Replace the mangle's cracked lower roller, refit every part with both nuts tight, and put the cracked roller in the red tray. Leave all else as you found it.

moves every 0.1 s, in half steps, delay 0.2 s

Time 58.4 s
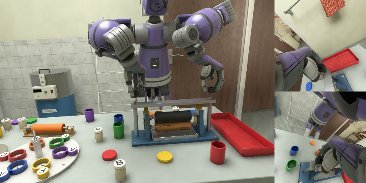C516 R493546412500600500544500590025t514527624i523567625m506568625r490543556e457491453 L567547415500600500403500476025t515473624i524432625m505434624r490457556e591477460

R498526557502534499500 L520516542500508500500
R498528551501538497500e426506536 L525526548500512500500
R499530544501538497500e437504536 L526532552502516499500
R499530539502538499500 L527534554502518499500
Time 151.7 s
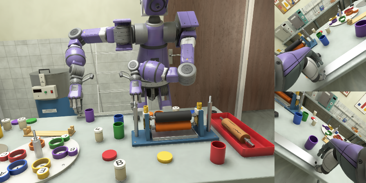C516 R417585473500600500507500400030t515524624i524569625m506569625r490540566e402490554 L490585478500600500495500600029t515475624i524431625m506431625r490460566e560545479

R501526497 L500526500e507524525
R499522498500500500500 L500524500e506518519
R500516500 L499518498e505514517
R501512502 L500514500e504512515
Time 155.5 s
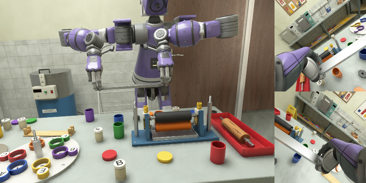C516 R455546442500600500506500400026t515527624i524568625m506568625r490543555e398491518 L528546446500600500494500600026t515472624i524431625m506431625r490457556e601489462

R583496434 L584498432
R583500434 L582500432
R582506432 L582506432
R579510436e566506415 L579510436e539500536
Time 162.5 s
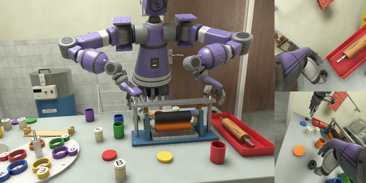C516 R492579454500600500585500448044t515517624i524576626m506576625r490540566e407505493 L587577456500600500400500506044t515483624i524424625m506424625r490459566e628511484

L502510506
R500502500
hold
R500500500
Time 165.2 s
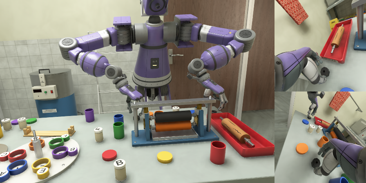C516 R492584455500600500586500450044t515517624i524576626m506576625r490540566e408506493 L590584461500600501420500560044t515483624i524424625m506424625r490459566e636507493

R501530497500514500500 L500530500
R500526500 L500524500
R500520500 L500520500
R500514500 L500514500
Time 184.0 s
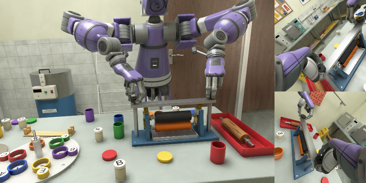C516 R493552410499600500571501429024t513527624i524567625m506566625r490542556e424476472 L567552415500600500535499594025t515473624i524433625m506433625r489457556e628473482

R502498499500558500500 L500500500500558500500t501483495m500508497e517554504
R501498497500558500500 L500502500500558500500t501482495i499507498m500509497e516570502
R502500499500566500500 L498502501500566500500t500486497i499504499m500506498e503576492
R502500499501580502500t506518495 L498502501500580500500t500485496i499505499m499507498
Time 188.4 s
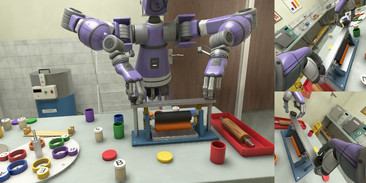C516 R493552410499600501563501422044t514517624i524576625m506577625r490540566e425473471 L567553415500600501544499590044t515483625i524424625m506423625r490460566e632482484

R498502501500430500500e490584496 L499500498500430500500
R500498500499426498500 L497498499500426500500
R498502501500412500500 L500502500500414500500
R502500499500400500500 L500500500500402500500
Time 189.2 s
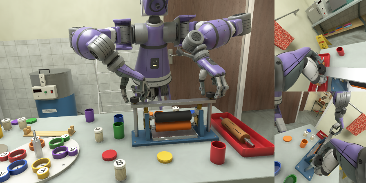C516 R493552410499600500598501520044t514517624i524576625m506577625r490540566e433494463 L567552415499600500440499580044t515483625i524424625m506423625r490460566e617488471

R500502500499392503500e615494459 L499502503502392499500e410460462
R500500500497394503500 L500498500502392499500e411454470
R500498500497394503500 L500498500500394500500e422472479
R499498498497394503500 L499496498499396498500
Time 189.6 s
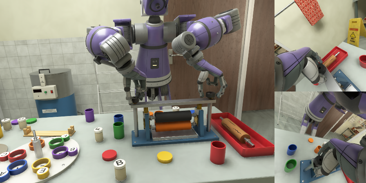C516 R493553410501600500546499589044t514517624i524576625m506577625r490540566e455495453 L567553415500600500400500504044t515483625i524424625m506423625r490460566e599485461

R499500498498410505500 L500500500500412500500e459518489
R499500498498434505500 L499504503500436500500e466500493
R497498499499462503500 L500498500500466500500e475484498
L499498498500488500500
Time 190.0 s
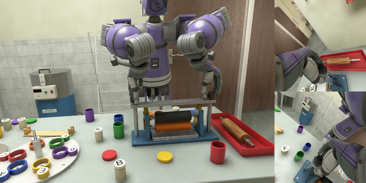C516 R494553410501600500479500598044t514517624i524576625m506577625r490540566e471493451 L567553415500600500421500439044t515483625i524424625m506423625r490460566e586484458

R499498498
hold
Rt501502500i500497500m500497500 Lt500497500i500501501m500502501
Rt501508500i500492500m500492500 Lt500491500i500507501m500507501
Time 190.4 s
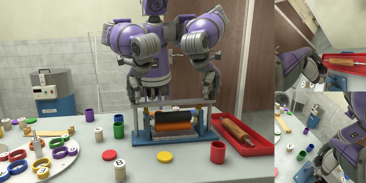C516 R493552410501600500469500595044t514517624i524576625m506577625r490540566e472493450 L567553415500600500428500431044t515483625i524424625m506423625r490460566e583482457

Rt500512500i500488500m500488500 L498498501500502500500t500487500i500512500m500512500
R499500498498502501500t500511500i500494500m500492500 Lt500498499i500502499m500502499
Rt500503500i499497500m500494500 L500500500500504500500t500493498i500504498m500504498r500500499
R500500500501502502500t501503499i499495499m500497499 Lt501486496i499506498m500505498r500500497
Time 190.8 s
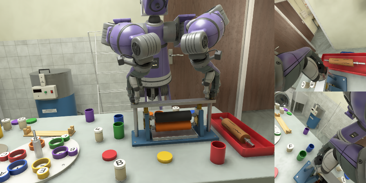C516 R493552410500600500469500595028t515525624i524568626m506568626r490540566e473492450 L567552415500600500427500432028t515475625i524432626m506432626r490460566e583482457

R500502500501504502500t501510497i499492498m500494497r500500497 L500500500500504500500t501481495i499509498m499508497
R500502500500520500500t502517495i499489497m500491496 L500500500500520500500m499507498r500500497
R499500498500542500500t502514496i499491497m500493497r500500497 L500500500500544500500i499508498r500500497
R499500498500570500500t503514496m499493497r500500497e477504501 L500500500500570500500e523464508
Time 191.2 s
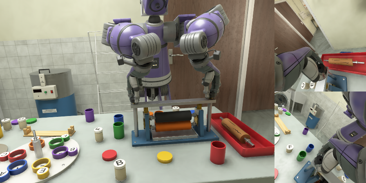C516 R493552410499600500472500596026t515526624i524567626m506567625r490540564e473493450 L567552415500600500424500435026t516474624i524432625m506433624r490460563e583482457

R500500500500594500500t503515496i498491497m499492497 L502500499500592500500t500486497i499507499m500505499r500500497
R500500500500604500500t503516496i498490497r500500497 L502500499500604500500t500488497i499506499r500499497
R499500498499608498500r500501497e396500521 L502500499500606500500t500486497i499507499e551458524
R500500500499608498500 L500500500500606500500t501484496m500506498r500499498e568476527
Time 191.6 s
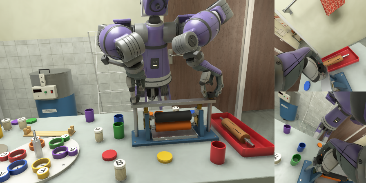C516 R493553410499600500517500598025t514527624i525567625m506566625r490540561e467494451 L567553415500600500403500475026t516473624i524432625m506433624r490460560e587476459

R500500500499606498500r500501498 L500500500500604500500t501483495i499507498m500507498r500499498
R500500500501608497500 L500500500501606502500i499508498
R500498500501608497500r500501498e397486555 L499500498501606502500r500499499e591508544
R500500500499606498500 L499500498500606500500
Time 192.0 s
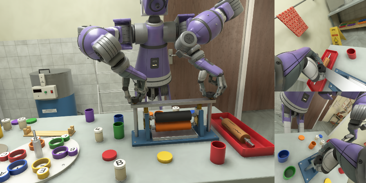C516 R493553410498600500587501549025t515527624i524567625m506566625r490541558e445493457 L567553415500600500419500559025t515473624i523433625m505433625r490458557e601470465

R500500500499604498500e431468551 L499500498500604500500t501486496i499507498m501506497r500499499e589526551
R500500500499594498500 L499500498500592500500t502484496
R502500499501580497500e476446525 L499500498499578503500t502486496m501506498
R502500499501570497500 L499500498499570503500t502487497i499505499m500505499
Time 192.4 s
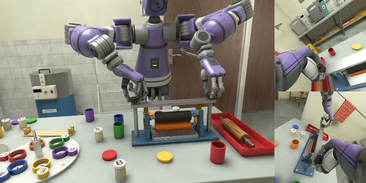C516 R493553410499600500599501484025t515527624i524567625m506566625r490542556e426489468 L567553415501600501474499597025t514473624i523433625m505433625r490457556e619473474

R500500500500568500500e498454510 L499500498500566500500
R500500500500564500500e498484505 L498500501502562499500t502485496
R502500499501562497500e496512502 L498502501502562499500t502483495i499507498m500506498
R502500499501560497500e494534501 L497502499500562500500t501488497i500505499m500504499e508504503
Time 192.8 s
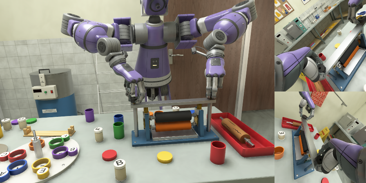C516 R493553410499600501572501431025t514526624i524566625m506566625r490542556e423479472 L567553415501600500533500595026t515474624i523433625m506433625r490457555e627474482

R502500499500560500500e499540494 L497500499500560500500t501487496m500505498e513534505
R501500497498560501500t505517496r500501500 L499500498501558502500t501484496i499506499m500505498
R501500497500560500500 L500500500501558502500t502482495i499506498m500506498
R501500497500566500500 L498500501500566500500
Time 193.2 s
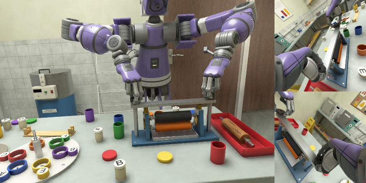C516 R493553410501600501536500407025t513526624i524566625m506566625r490542556e422483472 L567553415501600500570499572026t515474624i524434625m506433624r490457555e629475483

R501500497501578502500 L497500499500578500500t501482495i499507498
R501500497501592502500e561502454 L497500499500590500500
R501500497500600500500 L498500501502600499500
R501500497500606500500t505517495e585500450 L496502502502606499500
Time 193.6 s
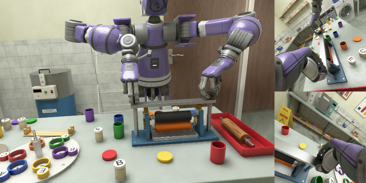C516 R493553410501600500486500401025t514526624i524566625m506566625r490543556e428486467 L567553415501600499596500528025t516474624i523433625m506434624r490457555e629486481

R501500497501610502500e591500453 L496502502502610499500
R501500497501608502500 L496500502502608499500
R502500499503606501500e586502468 L496500502502608499500e388508441
R502502499503606501500e589474475 L496502502503608497500
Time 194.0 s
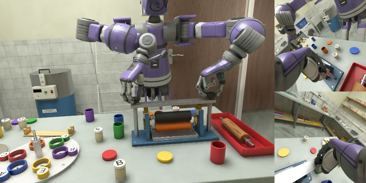C516 R493553410501600499421500439025t513526624i524566625m506566625r490543556e444486457 L567553415500600499589500454025t516474624i523433625m506433625r490457555e615492469

R502502499503608501500e592462480 L496500502503608497500t499483495
R502500499501604502500t507518495i498491498m500494498e581474487 L498500501501602497500
R502500499501582502500e557490495 L498500501501580497500
R502500499502558499500 L499500503501558497500
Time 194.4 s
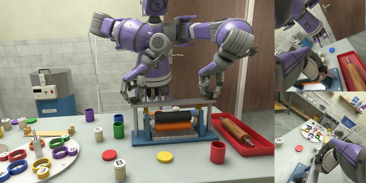C516 R493553410501600499401501511025t513526624i524566625m506566625r490543556e461482452 L567553415499600499532500405025t516474624i523433625m506433625r490457555e592494459

R501500497502530499500 L499500503501530497500
hold
hold
Rt505515496 Lt498485496i499507498
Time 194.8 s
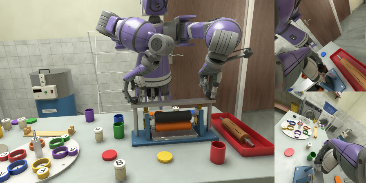C516 R493553410499600499410500544025t514527624i523567625m506566625r490543556e469482451 L567553415498600499497499400025t516474624i523433625m506433625r490457555e584493457

R499500498502498499500t502507499i499496499m500497499 Lt499493498i500503499m500503499
Rt500499500i500501500m500501500 L498500501501498497500t500501500i500499500m500499500
R499500498502496499500 L498500501501494497500
R500500500502478499500t501499500i500502500m500502500e494486502 L498500501501478497500t500501500i500498500m500498500
R502500499502454499500t501498500i500502500m500502500 L500500500501456497500t500502500i500498500m500498500
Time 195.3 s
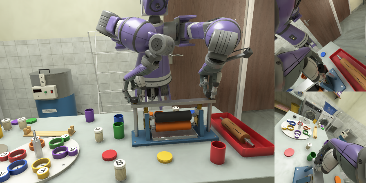C516 R493553410499600499410500544026t514526624i523567625m505566625r490543556e470482451 L567553415499600499497499400026t516474624i524433625m506433625r490457555e584493457

R501500502502426499500t501497500i500504500m500504500 L501500502500426500500t500504500i500496500m500496500
R501500502502406499500t500493500i500507500m501508500r500498504e455464513 L501500502500406500500t499506500i500493500m500493500r500502505e580498520
R501500502500398500500m501507500r500497506 L503500501500396500500r500503506
R501500502500396500500m501504500r500497507 L500500500500394500500r500503507
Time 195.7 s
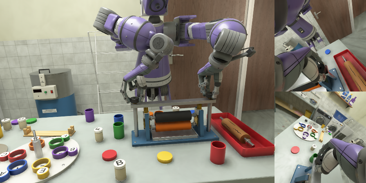C516 R493553410500600499401500512032t515523624i523570626m505570625r490543556e466478452 L566553415500600499530499405033t516477624i524429625m506430625r490457555e589494458

R501500502500394500500r500499506e430470525 L500500500499392503500i500499500r500501506e612492554
R501500502502396499500 L501498502499394503500t500501500
R500500500502396499500t501500500e409504537 L501498502501394502500r500499503e593480565
R500500500500396500500 L501500502501394502500
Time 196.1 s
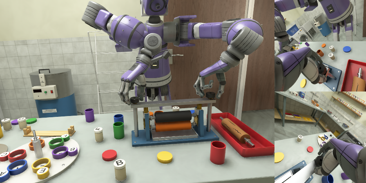C516 R493553410500600499421500439044t514517624i523576626m506577625r490540564e453471456 L567553414501600500588499452043t515482624i524423625m506424625r490460563e611493466

R498500501499402498500r500500501e410532543 L500500500498400501500r500500501
R497500499499406498500 L500500500498406501500e540452544
R497500499499418498500 L499500503498418501500
R498498496499430498500 L498498501498428501500e504438515
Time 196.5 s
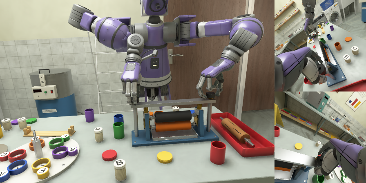C516 R494553410500600500476500403044t515517624i523576626m506577625r490540565e435473464 L567553415501600501598499518044t515483624i524423625m506424625r490459566e627488479

R497504499502440499500 L499504503501436502500
R497500499500442500500 L500500500501440502500e498470505
R499498498500442500500 L500498500501442502500e503504503
R499500498500442500500 L500500500500442500500e506530499
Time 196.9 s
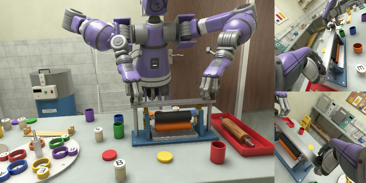C516 R493553410500600501537501407044t515517624i523576626m506577625r490540566e426474470 L567553415501600500569499572044t515483624i524423625m506424625r490460566e629476483

R501500497500444500500e488532503 L501500497500442500500e505540496
R501498497500438500500e481566502 L501498497498438501500
R498504501500432500500e488582497 L499500498498432501500
R498500501499428498500e501576491 L497498499499428498500
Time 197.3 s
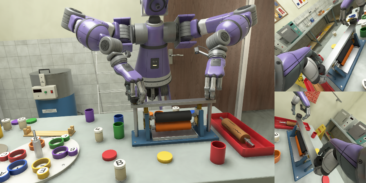C516 R493553410500600501568501427044t515517624i523576626m506577625r490540566e424475472 L567553415500600501538499592044t515483624i524423625m506424625r490460566e630480483

R498500501500420500500 L499500498500420500500
R500502500500404500500 L500502500500406500500
R504498498499396498500 L502500499500398500500e428504444
R503502501500392500500 L500502500502394499500e417498444
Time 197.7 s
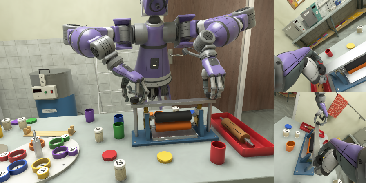C516 R493553410499600501597501476044t515517624i523576626m506577625r490540566e425491469 L567553415500600500480500598044t515483624i524423625m506424625r490460566e624482477

R502500499498392501500 L498500501502392499500e415502449
R502500499498392501500 L498500501502392499500
R501502502499392503500e618496456 L500502500502392499500e423514461
R500500500499392503500 L501502502502392499500e420486471
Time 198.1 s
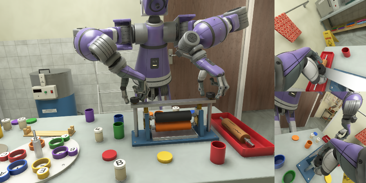C516 R493553410500600500586500550044t515517624i523576626m506577625r490540566e442495458 L567552415499600500418500558044t515483624i524423625m506424625r490460566e609483466

R499498498497394503500 L499500503500396500500e423476477
R500500500498394505500 L497498499499396498500e429492482
R499498498498406505500 L499498498500408500500
R498498496497424503500 L500500500500426500500e466512493
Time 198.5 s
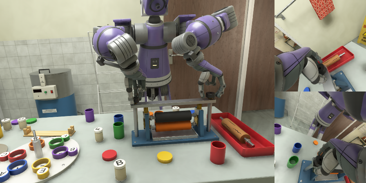C516 R494553410501600500525499597044t515517624i523576626m506577625r490540566e465495451 L567553415500600500402500481044t515483624i524423625m506424625r490460566e592482459

R499498498499452503500 L500502500500454500500e472494497
R497498499
L500500500500496500500
R499500498498500501500
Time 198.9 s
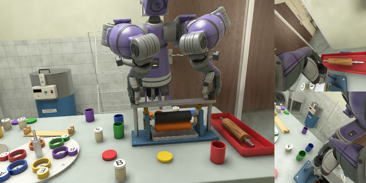C516 R494553410500600500470500596044t515517624i523576626m506577625r490540566e473493450 L567553415500600500426500433044t515483624i524423625m506424625r490460566e584483457

hold
hold
Rt500505500i500494500m500494500 Lt500495500i500505500m500505500
R500500500500502500500t500511500i500488500m500489500 L500500500500502500500t500489500i500511500m500510500
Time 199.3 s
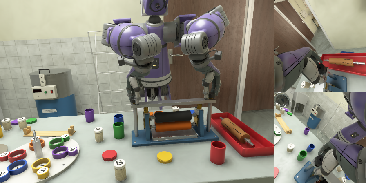C516 R493553410500600500468500595044t515517624i523576626m506577625r490540566e473493450 L567553415500600500427500431044t515483624i524423625m506424625r490460566e583483457

Rt500511500i500488500m500488500 Lt500489500i500511500m500511500
R500500500500502500500t500502500i500498500m500499500 L500498500500502500500t500499500i499500500m501500500
R500500500500502500500t500505498i500497498m500498498r500500498 L500498500500502500500t500494498i499501499m500501499r500500498
R500500500500506500500t501513496i499494497m500495497r500500497 L500500500500506500500t501486496i499504498m500504498r500500497
